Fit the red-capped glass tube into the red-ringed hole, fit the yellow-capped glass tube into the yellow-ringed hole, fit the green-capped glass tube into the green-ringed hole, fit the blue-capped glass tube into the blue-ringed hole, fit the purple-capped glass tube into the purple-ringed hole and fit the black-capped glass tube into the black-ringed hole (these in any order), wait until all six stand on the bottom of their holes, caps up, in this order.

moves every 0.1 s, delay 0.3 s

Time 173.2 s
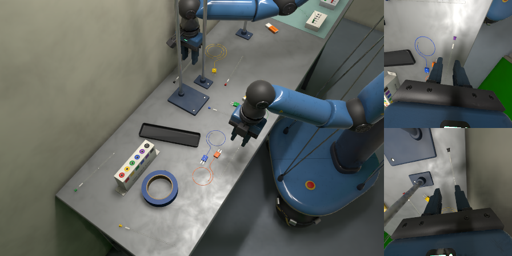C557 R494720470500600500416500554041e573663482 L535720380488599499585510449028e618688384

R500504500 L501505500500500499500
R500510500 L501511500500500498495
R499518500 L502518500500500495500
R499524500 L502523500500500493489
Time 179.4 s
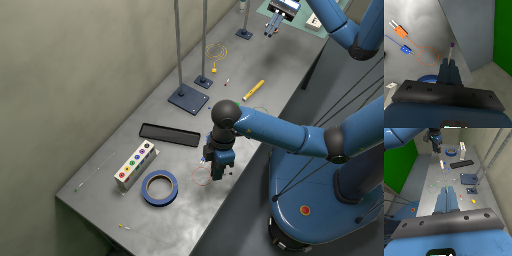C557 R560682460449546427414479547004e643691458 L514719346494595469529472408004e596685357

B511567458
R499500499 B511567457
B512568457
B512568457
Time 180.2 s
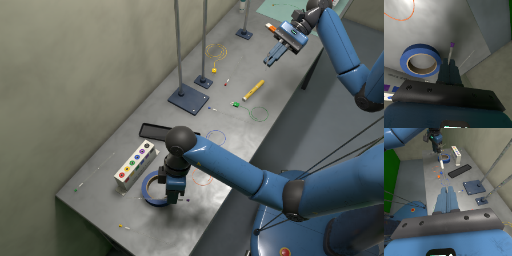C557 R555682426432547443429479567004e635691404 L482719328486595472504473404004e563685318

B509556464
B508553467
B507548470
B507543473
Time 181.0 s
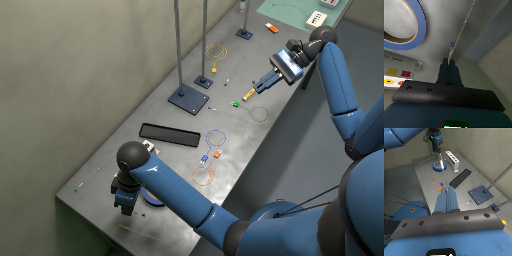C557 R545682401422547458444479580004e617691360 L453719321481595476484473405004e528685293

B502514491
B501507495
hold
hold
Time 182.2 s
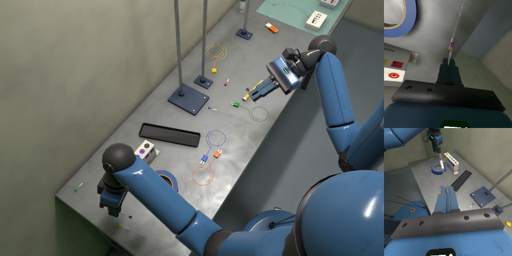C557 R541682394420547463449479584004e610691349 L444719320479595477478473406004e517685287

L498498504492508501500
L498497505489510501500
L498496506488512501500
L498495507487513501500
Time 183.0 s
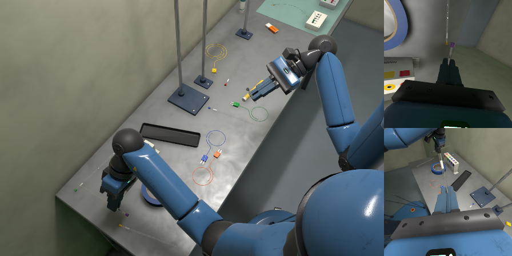C557 R541682395420547463449479584004e610691349 L443717323470587461458451423004e516684292

L499491508486512500500
L499490509486512499500
L500490509486512499500
L501490509486511499500
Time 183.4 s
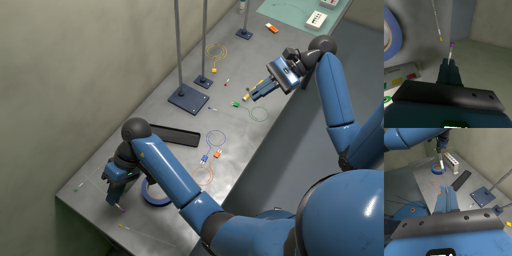C557 R541682395420547463449479584004e610691349 L442714327462578450445438444004e516682296

L501488509487511499500
L501488509486511499500
L502488510486511499500
L503486511486511498500
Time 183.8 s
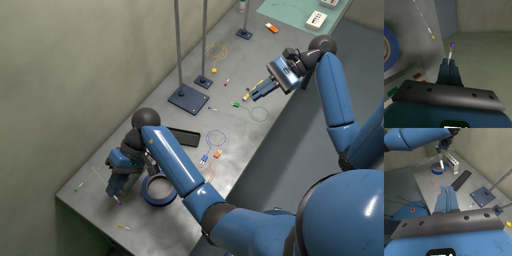C557 R541682395420547463449479584004e610691349 L442709331454567442436429469004e517681301

L503485511485511498500
L504486511485510498500
L505486511485510498500
L505485512485510498500
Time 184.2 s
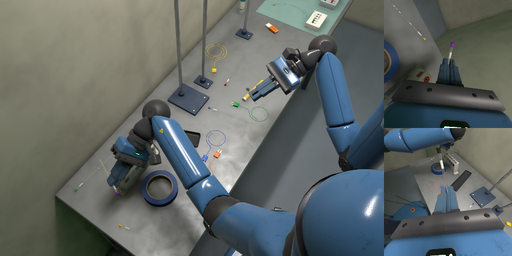C557 R541682395420547463449479584004e610691349 L443703336445555437431428497004e518679305

L505484513485510498500
L506484513485509498500
L507484514485509498500
L507484514485509497500
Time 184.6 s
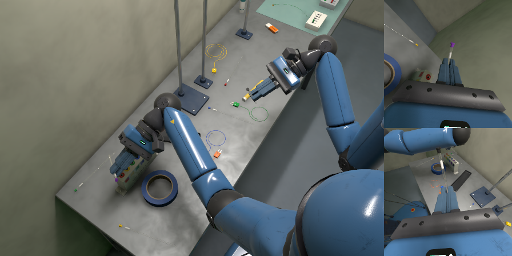C557 R541682395420547463449479584004e610691349 L445697341437542435430433525004e520678308

L507484514485509497500
L508484515485509498500
L508484515484508498500
L508484515484508497500
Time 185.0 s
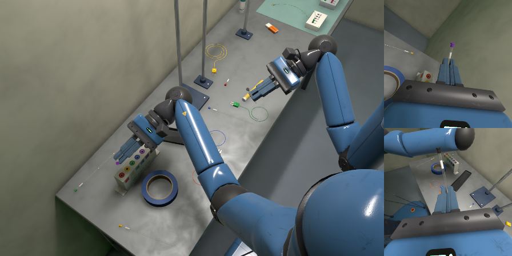C557 R541682395420547463449479584004e610691349 L448690346430531436432443546004e522677312

L509485516484508497500
L509485516484508498500
L509487516484508498500
L509488516484508497500
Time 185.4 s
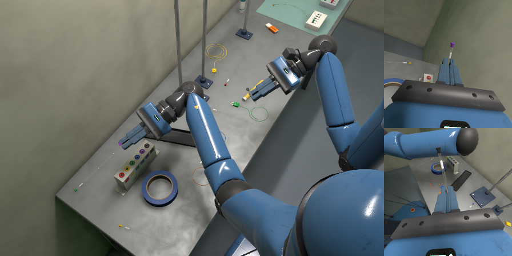C557 R541682395420547463449479584004e610691349 L452682354422518440439462569004e525676314

L509490517484508497500
L508494516485508498500
L507502513488507498500
L504510509492505498500
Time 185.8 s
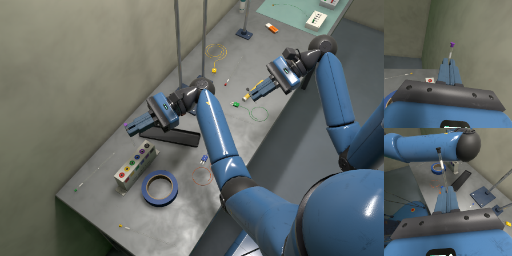C557 R541682395420547463449479584004e610691349 L456677362415507447447484583004e528676316

L502513504496502500500
L501512501499501500500
L500507500
hold
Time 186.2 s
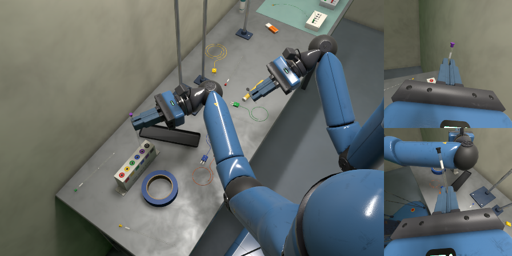C557 R541682395420547463449479584004e610691349 L458679367411501454454499589004e530676316

hold
hold
L500502500
L500504499
L500505499
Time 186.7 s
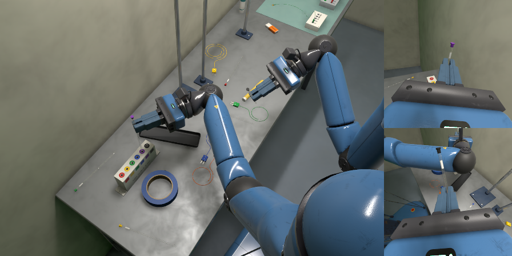C557 R541682395420547463449479584004e610691349 L458681367411501455455500589004e530676316

L500506499
L500506500
L500507500
L500510500
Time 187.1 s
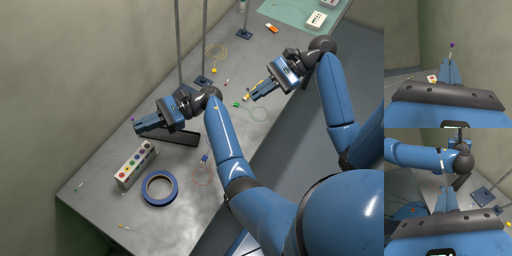C557 R541682395420547463449479584004e610691349 L458683367411501455455500589004e530676316

L500514500
L500519500
L500522500
L500522500
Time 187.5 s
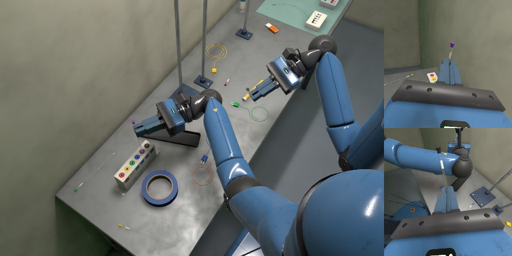C557 R541682395420547463449479584004e610691349 L458687367411501455455500589004e530676316

L500521500
L501516500
L501510500
L500505500
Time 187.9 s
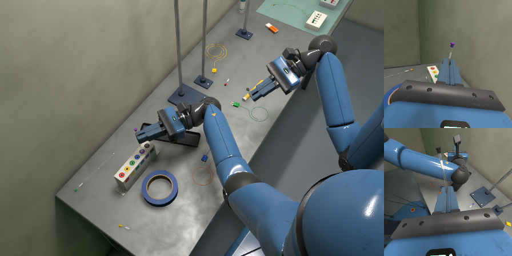C557 R541682395420547463449479584004e610691349 L458697367411501455455500589004e529675318

hold
hold
L500499500499500500509
hold
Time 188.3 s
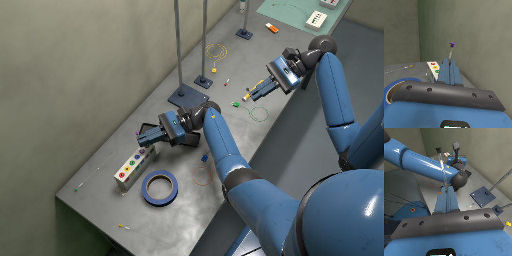C557 R541682395420547463449479584004e610691349 L458701367411501455455500589004e529673320

hold
hold
hold
hold
L501500500
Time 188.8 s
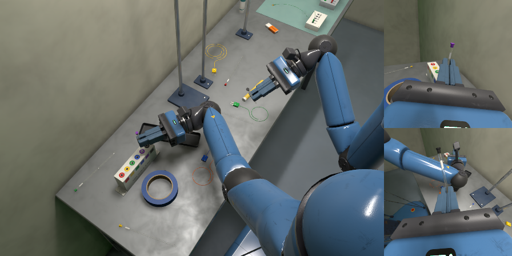C557 R541682395420547463449479584004e610691349 L458701367411501455455500589012e529673320

L506500503
L512500506
L515500510502500499500
L514501514503499497500
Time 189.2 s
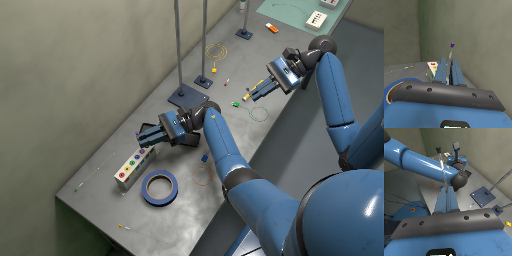C557 R541682395420547463449479584004e610691349 L459701367411501455455500589013e529673320

L504502518506499494500
L491503520509498491500
L480504518511498488500
L473505514513497487540
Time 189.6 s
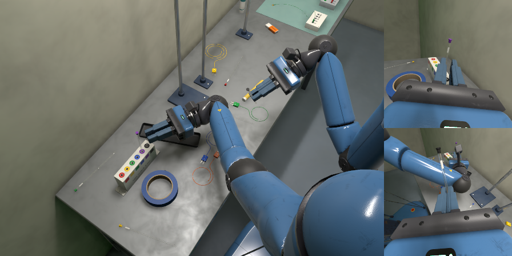C557 R541682395420547463449479584004e610691349 L464701372411505455454499589013e531670325

L471506510514497486540
R499500499 L470506506513497486540
R495500498499500501500 L470506502513497487540
R489500496498500501500 L470506499513496487540
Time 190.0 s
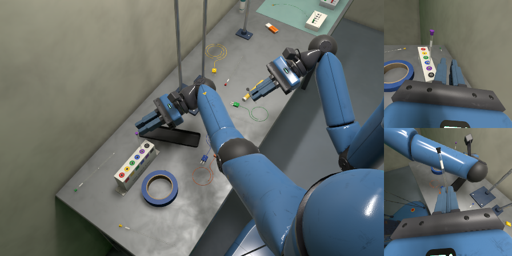C557 R541682395420547463449479584004e610691349 L455703380416529454450491586013e525661333

R478500493497500502500 L472506495513496487536
R468500491496501504500 L474506493513495487500
R460501488494501505500 L477508489512495487500
R454501487493500506500 L479507486512495487500
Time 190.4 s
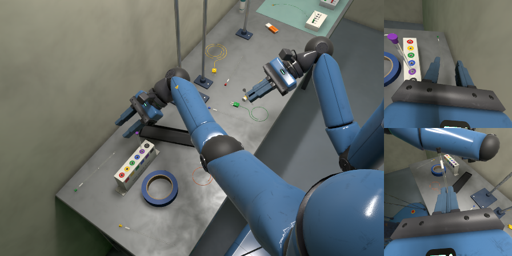C557 R537682393419545462450480584004e610691349 L442706380427554458442485580046e516658333

R452501487493500507500 L482508483511495486500
R453500486493501506500 L484508481511495486500
R453500486493501506500 L487509478511495486500
R453500487493501506500 L489509475511496486500
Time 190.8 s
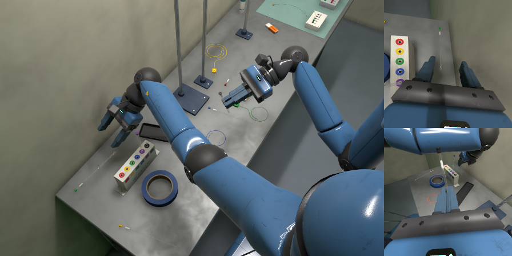C557 R518683388416535458451485586004e610691351 L432710374444575465433484572061e507659328

R453501487492501506500 L491509474511497485500
R453501487492501506500 L492510474510497485500
R453501487493501506500 L491509474510497485500
R453502488493501506500 L491509475511498485500
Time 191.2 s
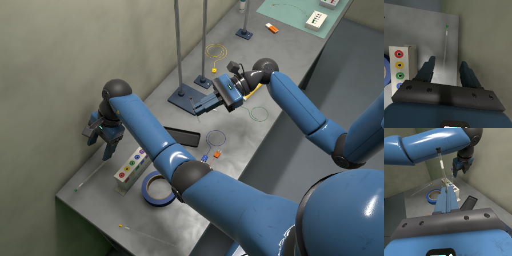C557 R497683382413523456453490587004e606691355 L426714364464590476425487565061e500662319

R454503488493501506500 L489507478510499486500
R457505488493501505500 L488506482509499487500
R466508491495501504500 L491504487507500490500
R476511495497501503500 L495502492504500494500
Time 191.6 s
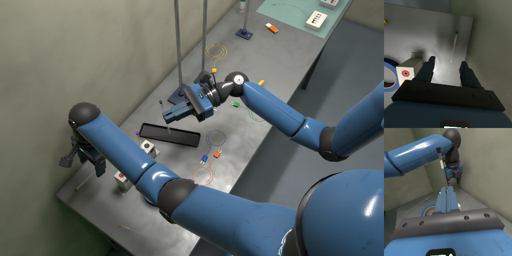C557 R476684376412509454454496589004e597690360 L422718353487599491421495561061e493664309

R488511498498500502500
R497510500 L500499499
R501506500 L501500500500500500500
R501502499
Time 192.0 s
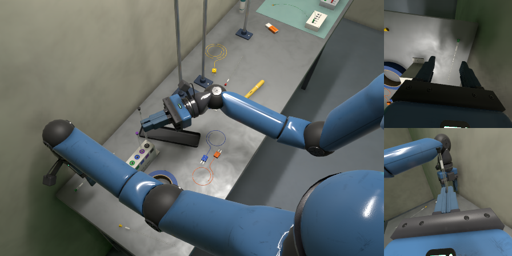C557 R463688372411502455455500589004e587687363 L419720348500600500420500560061e486661305

hold
hold
R500500500 L500499500
R500501500
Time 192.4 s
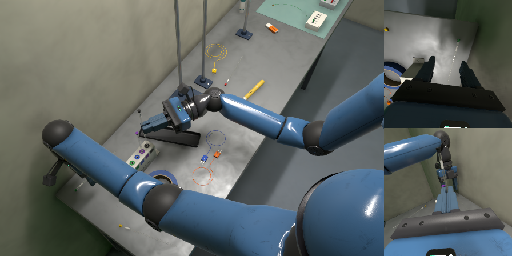C557 R462691372411501455455500589004e586687364 L419720348500600500420500560061e486661305

R500502500
R499504500
R499504500
R500504500
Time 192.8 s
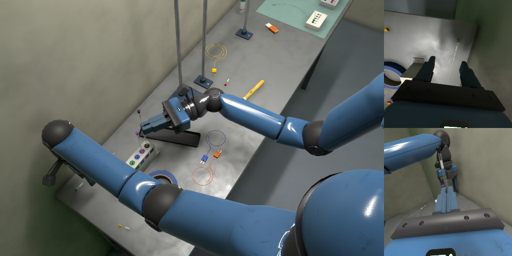C557 R462691372411501454454500589004e586687364 L418720348500600500420500560061e486661305

R500504500
R500504500
R500504500
R500504499
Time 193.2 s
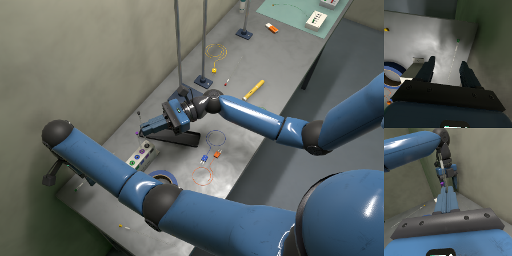C557 R461693372411501454454500589004e586687364 L418720348500600500420500560061e486661305

R500503499
hold
hold
hold
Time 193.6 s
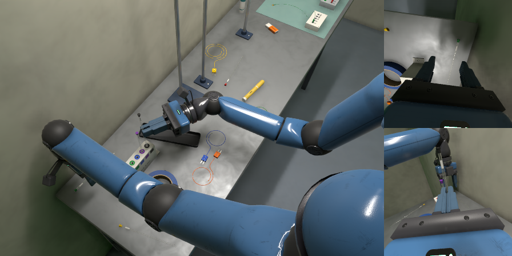C557 R461695372411501454454500589004e585687364 L418720348500600500420500560061e486661305

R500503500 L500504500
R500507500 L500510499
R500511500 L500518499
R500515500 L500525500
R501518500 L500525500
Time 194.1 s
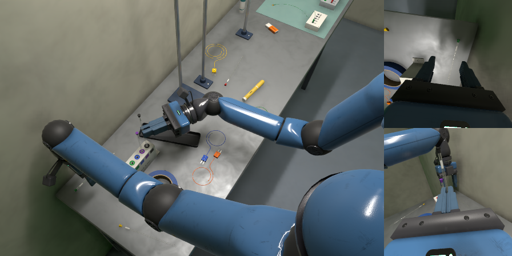C557 R461696372411501454454500589004e585687364 L418721348500600500420500560061e486661305

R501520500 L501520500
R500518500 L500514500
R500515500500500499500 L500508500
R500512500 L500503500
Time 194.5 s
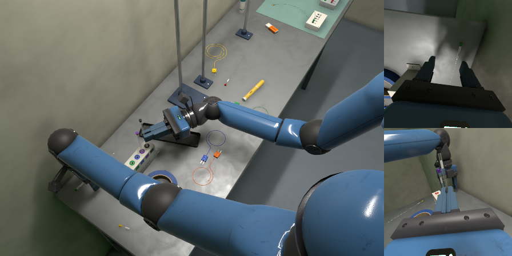C557 R461702372411501455455500589004e585687364 L419730348500600500420500560061e485660305

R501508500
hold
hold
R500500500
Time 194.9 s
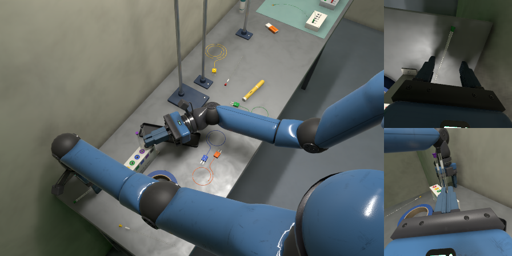C557 R461709372411501455455500589004e583686365 L419735348500600500420500560061e484659305

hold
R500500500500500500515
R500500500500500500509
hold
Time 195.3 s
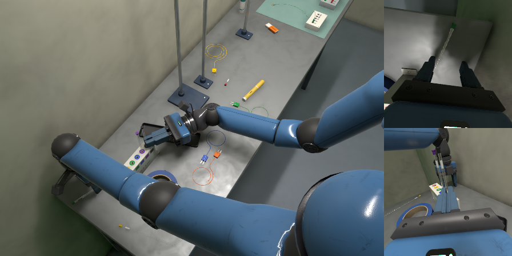C557 R461710372411501455455500589004e583686365 L419735348500600500420500560061e484659305

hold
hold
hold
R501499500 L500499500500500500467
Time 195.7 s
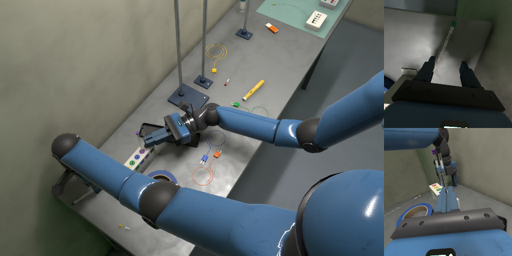C557 R461710372411501455455500589004e583686365 L419735348500600500420500560061e484659305

R506499502 L500495500
R513499507 L500490500
R523497515500501500500 L501486498500501500500
R532493523500503500515 L500483495500503500500
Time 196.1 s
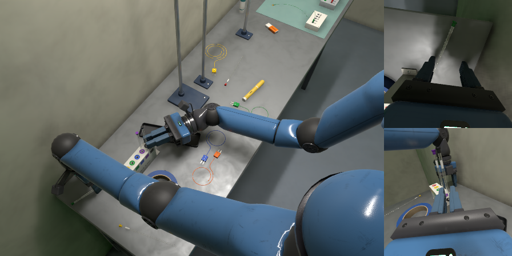C557 R462710372411501455455500589013e583686365 L418734348500600500420500560061e484659305

R536489530500506501500 L499481490500507500500
R536486535500507501500 L498481486500510500500
R535486537500508500500 L497483484500512500500
R534486538500509500500 L496486485500511500500
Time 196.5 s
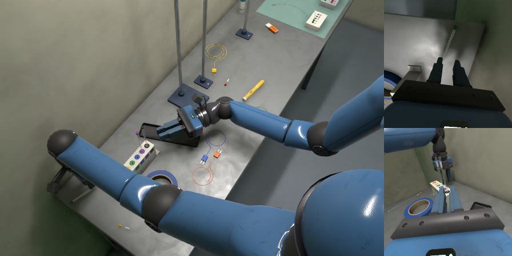C557 R473708381409502458458500591013e590688364 L418728347500600500423500563028e486661304

R534485539500509500500 L498491489500508499500
R534485539500509500500 L499494494500505500500
R534485539500509501500 L499496497
R535484540499509501500 L500498499499501500500
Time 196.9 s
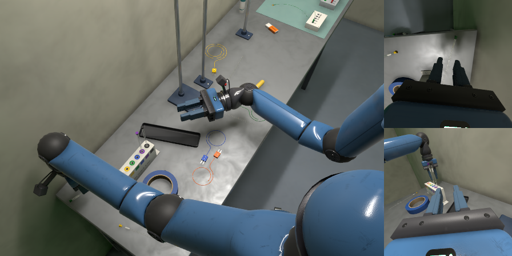C557 R489702397405502470470500595028e601690360 L417721340500600501434499575028e487664300

R535484540500509500500 L500500500
R535485539500509500500
R535485539500509500500
R534485539500509500500
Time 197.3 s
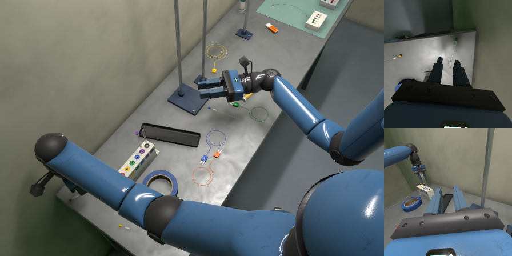C557 R505695415401501483483500599028e605691358 L417720339500600500437500578028e486665299

R535485540500509501500
R535485539500509501500
R533486537500509500500
R529488532500508500500
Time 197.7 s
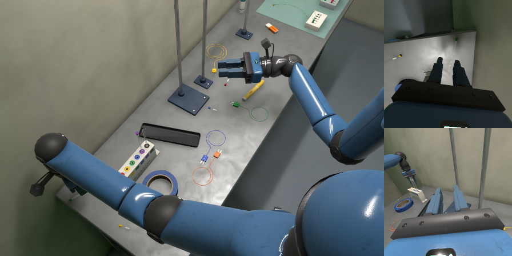C557 R520689432400502497497500600028e607691359 L417720339500600500437500578028e486665299

R520491523500505500500
R512494514500503500500
R505497506
hold
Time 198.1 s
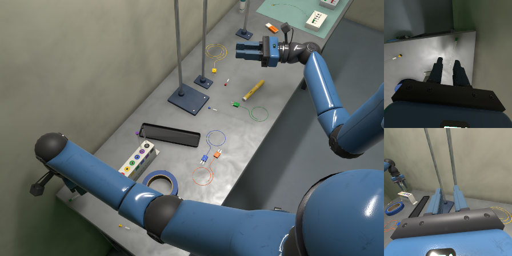C557 R534684447400501509509500600028e607690363 L417720339500600500437500577028e486665299

R500499500
hold
L500500500
L499504500
L498509501500500500490
R500500500 L495517504
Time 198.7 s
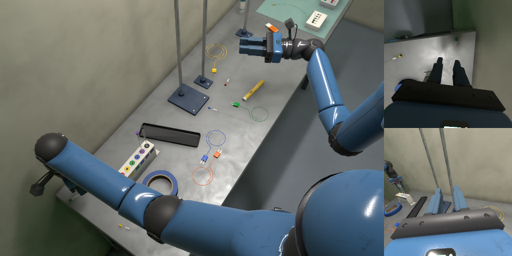C557 R536682450401501511511500599028e607690365 L417720339500600500437500577028e486665299

L492524506501501500500
L494524505
L497521502
L499515501
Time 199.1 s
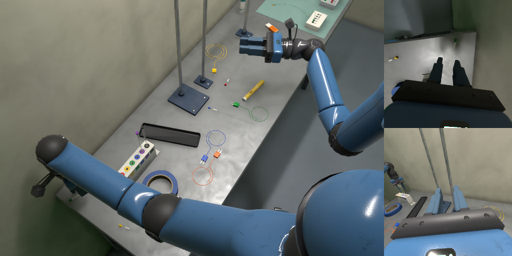C557 R536682450401501511511500599028e607690365 L416724340500600500437500577025e485663300

L500508500
L501503500
hold
L500500500
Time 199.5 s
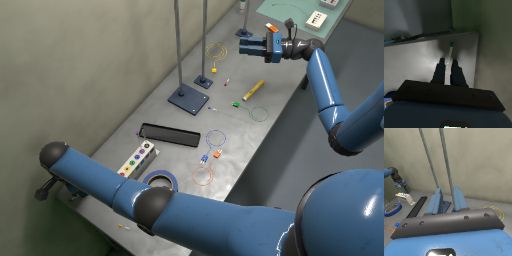C557 R536683450401501511511500599028e607690365 L414734341500600500438500578018e482659302

hold
L500500500500500500488
hold
hold
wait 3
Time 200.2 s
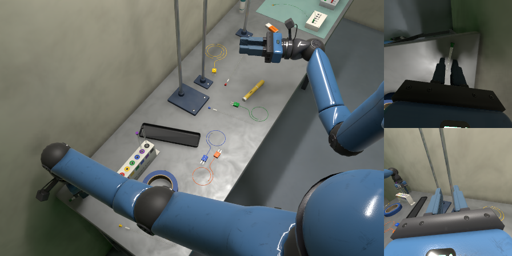C557 R536682450401501511511500599028e607690365 L414735341500600500437500578018e482659302

L500499500
L500494500
L500488500
L500482500499501502500
